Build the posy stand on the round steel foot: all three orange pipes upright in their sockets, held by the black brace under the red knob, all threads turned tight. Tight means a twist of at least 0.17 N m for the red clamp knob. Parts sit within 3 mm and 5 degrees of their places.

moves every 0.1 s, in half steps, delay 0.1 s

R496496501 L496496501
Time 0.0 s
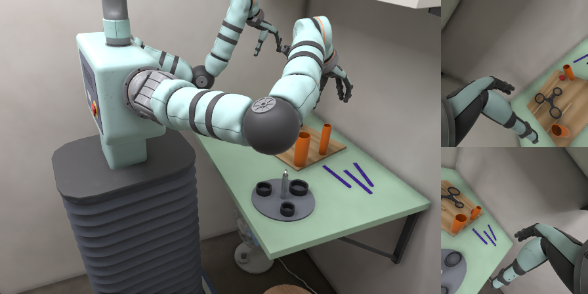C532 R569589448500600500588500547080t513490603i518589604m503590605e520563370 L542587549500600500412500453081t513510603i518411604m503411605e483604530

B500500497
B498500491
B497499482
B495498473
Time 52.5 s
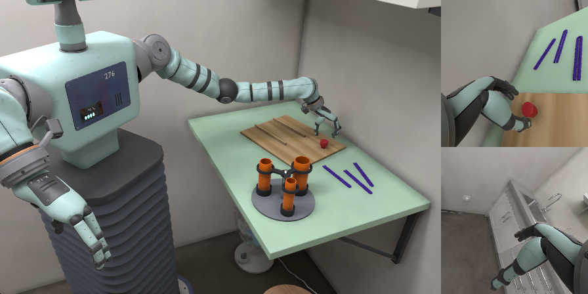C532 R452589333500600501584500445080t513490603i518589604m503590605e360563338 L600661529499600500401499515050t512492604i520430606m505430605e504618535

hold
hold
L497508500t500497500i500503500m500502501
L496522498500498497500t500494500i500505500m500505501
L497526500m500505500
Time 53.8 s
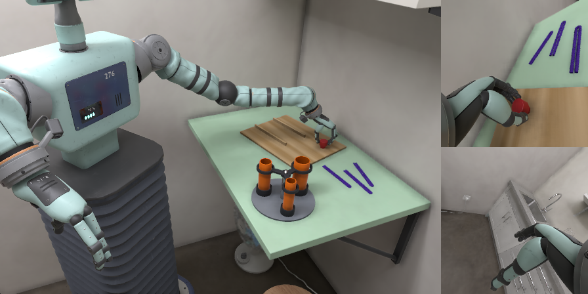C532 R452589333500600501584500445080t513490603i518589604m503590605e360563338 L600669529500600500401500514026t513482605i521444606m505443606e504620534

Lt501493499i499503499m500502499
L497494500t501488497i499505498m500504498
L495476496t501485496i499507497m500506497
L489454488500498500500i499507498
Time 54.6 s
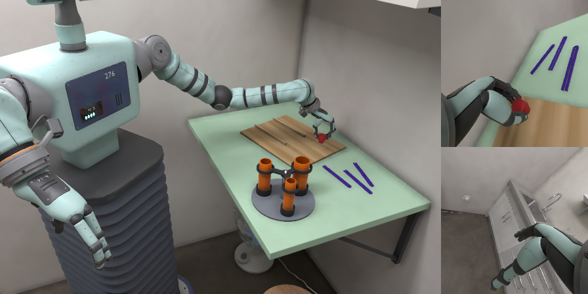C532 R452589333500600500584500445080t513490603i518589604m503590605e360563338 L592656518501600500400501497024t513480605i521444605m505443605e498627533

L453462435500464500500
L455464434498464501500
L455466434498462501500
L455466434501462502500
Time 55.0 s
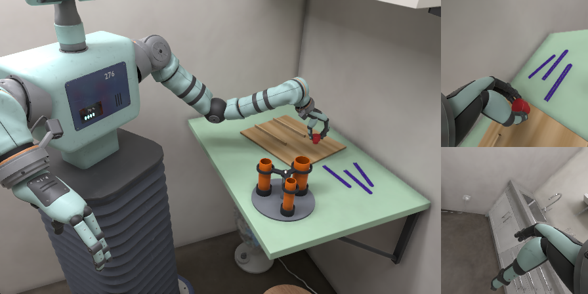C532 R452589333500600501584500445080t513490603i518589604m503590605e360563338 L582648504501600500405501469024t513480605i521444605m505443605e495634520

L454464432501462502500
L452466433500462500500
L452466433498464501500
L454466432500464503500
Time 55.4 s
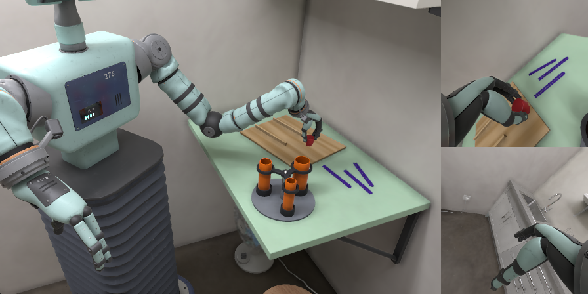C532 R452589333500600501584500445080t513490603i518589604m503590605e360563338 L572641489501600500417501444024t513480605i521444605m505443605e492636499

L454466432501462502500
L454468432501464502500
L453470431501464502500e481472412
L453474431501462502500e481470424
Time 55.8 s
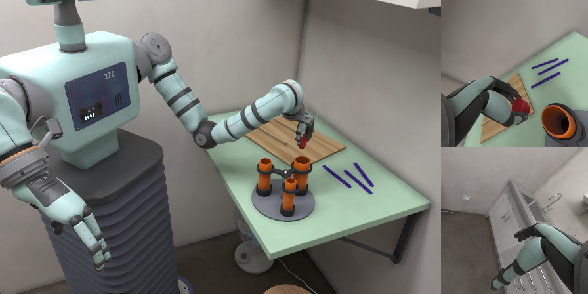C532 R452589333500600501584500445080t513490603i518589604m503590605e360563338 L562635474501600500436500423024t513480605i521444605m505443605e488631478

L453482431500464500500e479470433
L451492432500466500500e476472438
L459514443500472500500e476484458
L470534457498480501500e480498480
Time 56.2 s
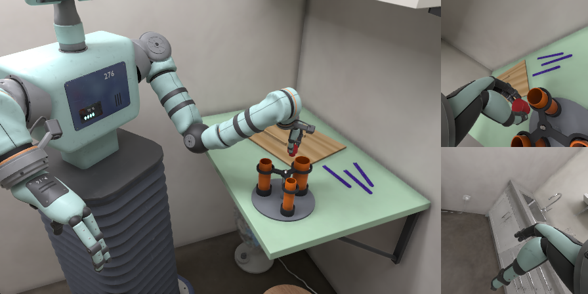C532 R451589333500600501584500445080t513490603i518589604m503590605e360563338 L552634460501600501458501409024t513480605i521444605m505443605e482627466

L483534478498490501500e489506496
L494526495e498508507
L498514501e502504509
Le505502506
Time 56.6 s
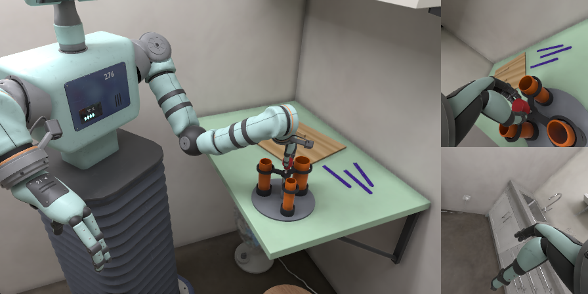C532 R452589333500600501584500445080t513490603i518589604m503590605e360563338 L550640456501600500462501408024t513480605i521444605m505443605e481628466

hold
hold
L500498503
hold
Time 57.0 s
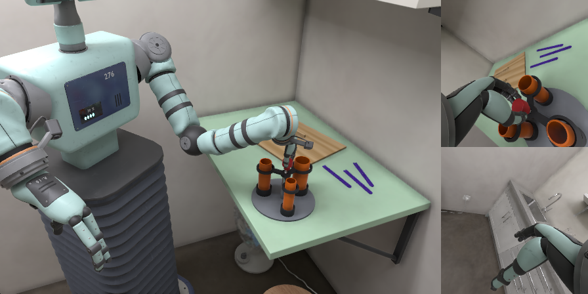C532 R452589333500600501584500445080t513490603i518589604m503590605e360563338 L550641456500600500462500408024t513480605i521444605m505443605e481628467

hold
hold
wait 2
L499500506498500501500
L499504508497500502500
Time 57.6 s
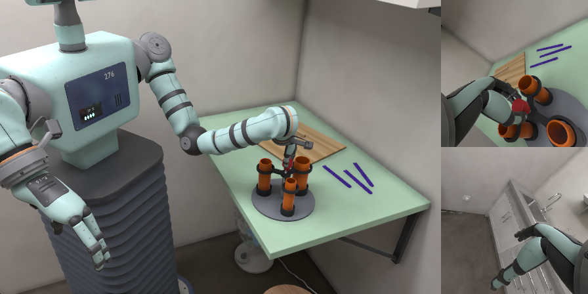C532 R452589333500600501584500445080t513490603i518589604m503590605e360563338 L550641457500600500462500408024t513480605i521444605m505443605e481629467

L499506508
L499508506e504504509
L500508503e506504511
L500508503e506502508
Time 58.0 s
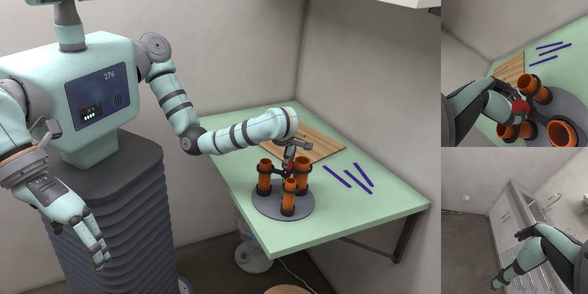C532 R452589333500600501584500445080t513490603i518589604m503590605e360563338 L550643457499600499462499408024t513480605i521444605m505443605e481630469

Le504502505
hold
hold
L500498503
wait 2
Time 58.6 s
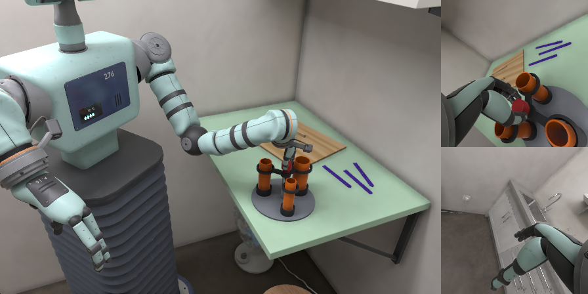C532 R452589333500600501584500445080t513490603i518589604m503590605e360563338 L550644457499600499462499408024t512481605i521445605m505444605e481630469

L500498503498512501500
L500496503498526501500
L500498503500544500500e512526556
L500498503499562498500t502485496
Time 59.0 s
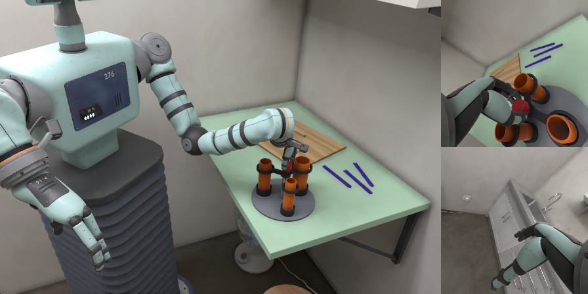C532 R452589333500600501584500445080t513490603i518589604m503590605e360563338 L550644457499600499445499417024t512481605i521445605m505444605e482634476

L501496504497580500500
L501498502497594500500
L501498502499598498500e552498646
L500498503497600500500
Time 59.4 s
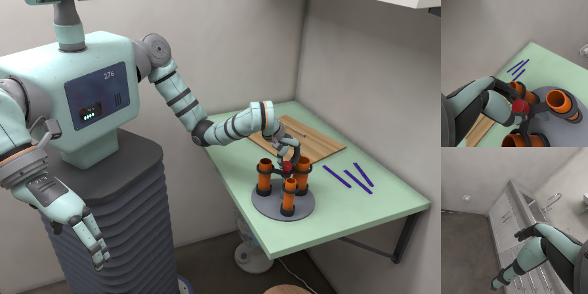C532 R451589333500600501584500445080t513490603i518589604m503590605e360563338 L550644457500600499405499469024t513481605i520445605m505444605e490638503

L500498503498600501500
L498498501498600501500
L498498501497602500500
L498498501497602500500
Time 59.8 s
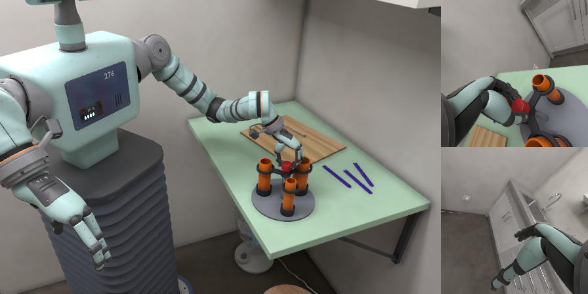C532 R452589333500600501584500445080t513490603i518589604m503590605e360563338 L550644457499600500410499544024t513480605i521445605m505444605e498629528

L498498504496600501500
L500498503496598501500
L500498503497598500500
L500498503497600500500e528476484
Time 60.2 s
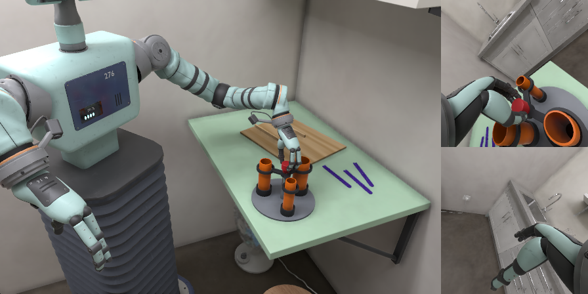C532 R452589333500600501584500445080t513490603i518589604m503590605e360563338 L549644457499600500465500594024t513480604i521444606m505443605e502621535

L498498501497600500500
L498498501497600500500
L500498503497600500500
L498498501499600498500e539464428
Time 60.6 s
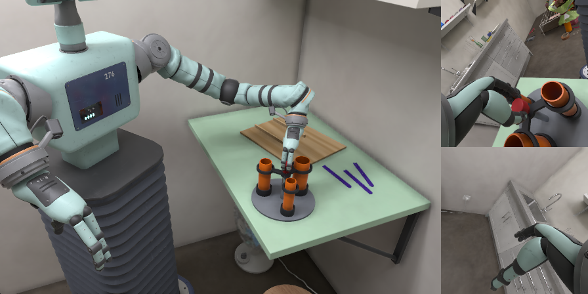C532 R452589333500600501584500445080t513490603i518589604m503590605e360563338 L549644457498600499540502592024t513480604i521444606m505443605e510614526

L498498501499598498500
L497498502499598498500
L497498502499600498500
L498498501500592497500e524442429
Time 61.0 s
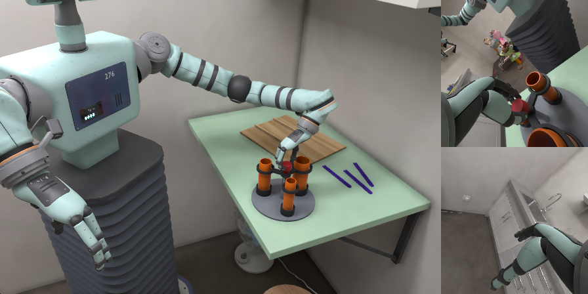C532 R452589333500600500584500445080t513490603i518589604m503590605e360563338 L549644457498600498592502538024t513480604i521444605m505444605e517605510

L500496503500556497500
hold
hold
hold
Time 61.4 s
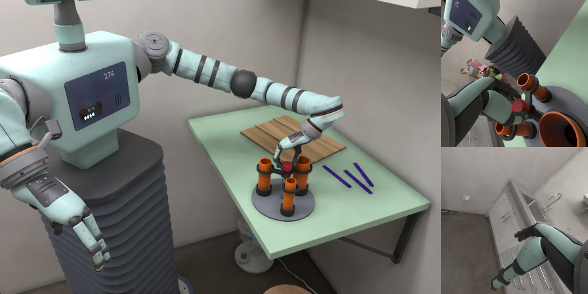C532 R452589333500600501584500445080t513490603i518589604m503590605e360563338 L549644457499600498599501514024t514480604i521444606m505444605e519600505

Lt500493499i499504499m500504499
L500498503500498500500t500501500i500501500m500501500e503492498
L500498503500492500500i500499500m500499500
L501498502500484500500t500502500i500498500m500498500
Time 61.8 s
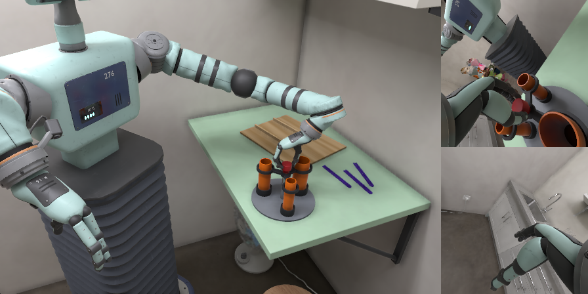C532 R452589333500600501584500445080t513490603i518589604m503590605e360563338 L549644457499600499599501517026t513482605i521443606m505442606e519599506

L501498502501466502500t500502500i500498500m500498500
L500498503501444502500t500503500i500498500m500498500
L498498504500422500500t500503500i499494499m500495499
L498498504500410500500t500502500i499495499m500496499
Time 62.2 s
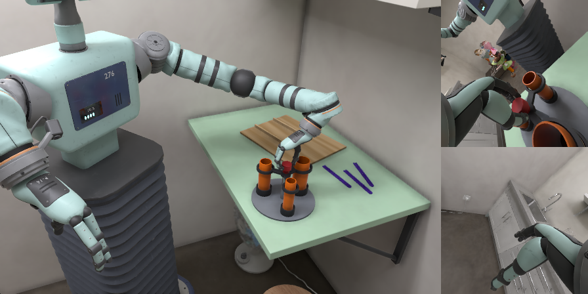C532 R452589333500600501584501445080t513490603i518589604m503590605e360563338 L550644457499600499584501554032t513484605i521440606m505439606e517603516

L498498504501404502500i499497500
L498498501500402503500
L498496501498402501500e466528571
L498496501500404500500
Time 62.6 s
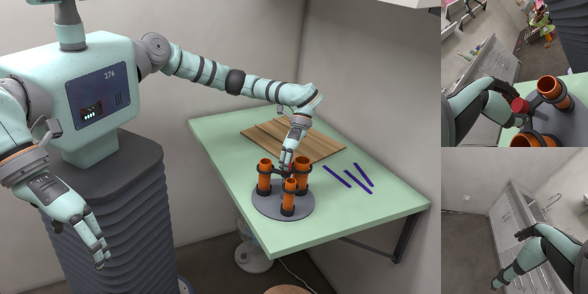C532 R452589333500600501584500445080t513490603i518589604m503590605e360563338 L550644457499600500525501597036t513485605i520437606m505436605e511609533

L498498501500404500500
L497498500500404500500e477504542
L496498501500404500500
L498498501500404500500e491512504
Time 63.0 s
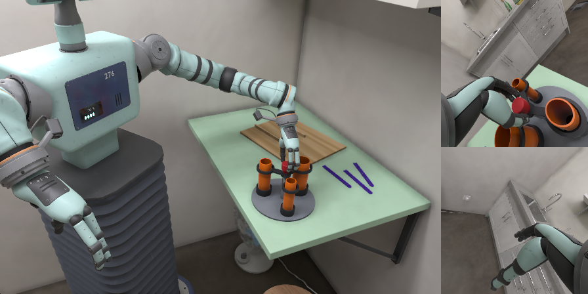C532 R452589333500600501584500445080t513490603i518589604m503590605e360563338 L549644457499600500454500589036t513485605i520437606m505436605e506610542

L498498501500402500500
L498498501500402500500
L501496502501402502500
L500498500501402502500
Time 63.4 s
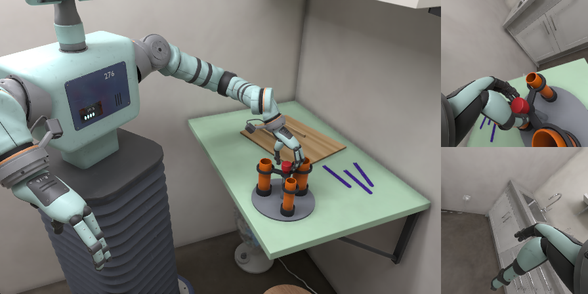C532 R452589333500600501584500445080t513490603i518589604m503590605e360563338 L549644457498600499410499543036t513485605i520437606m505436605e506613539

L498498501503402500500
L498496501503410500500
L500496500503446500500e503514445
L500496500504482499500
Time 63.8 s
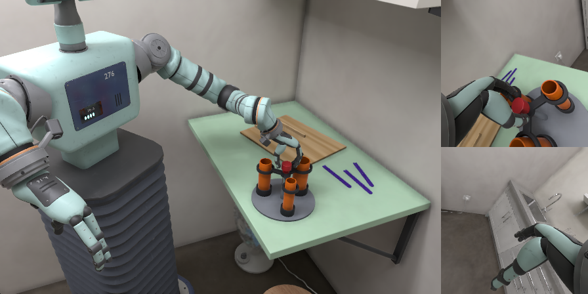C532 R452589333500600501584500445080t513490603i518589604m503590605e360563338 L550644457499600498403498474036t513485605i520437606m505436605e507620522

hold
L498498504500500500500
hold
hold
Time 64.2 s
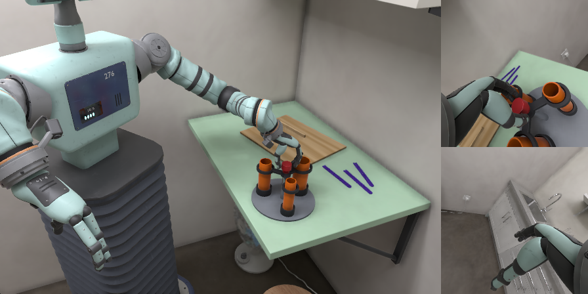C532 R452589333500600501584500445080t513490603i518589604m503590605e360563338 L549644457499600499404499473036t513485605i520437606m505436605e507620521

Lt500496500i500504500m500502500
L500498500500502500500t500494500i500506500m500505500
L498498501500508500500i500506500
L500496503500516500500t499495500i500506500m500505500
L500496503500534500500t499501500m500505500
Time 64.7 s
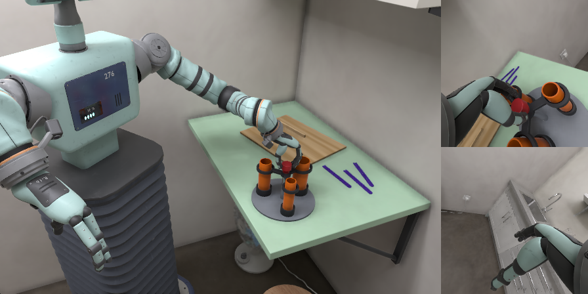C532 R452589333500600501584500445080t513490603i518589604m503590605e360563338 L549644457499600499403499477027t513481605i520442606m505441605e508619523

L500498503500556500500i500501499m500505500
L498498504497578500500t500495499i500503499m500501500
L497498502497594500500t501489498i499505499m500501499
L497498502497602500500t501485496i499508498m500503498
